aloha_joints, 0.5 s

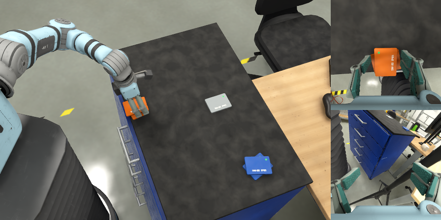R joints 24 39 40 101 -92 45, 414 -323 865, 31 86 -41, 91 -14 39, 120. L joints -8 56 126 48 -94 -121, 308 374 891, 20 7 -98, 51 -86 4, 75. Torso joints 380. Camera 544 -219 1900, -12 50 -86, 97 23 0
[-0.139, 0.971, 2.195, 0.829, -1.646, -2.110, 0.63, 0.412, 0.677, 0.704, 1.759, -1.603, 0.789, 1.00, 0.380]

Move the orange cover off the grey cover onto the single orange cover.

[-0.085, 1.129, 2.271, 0.993, -1.661, -1.991, 0.62, 0.413, 0.676, 0.702, 1.758, -1.604, 0.788, 1.00, 0.380]
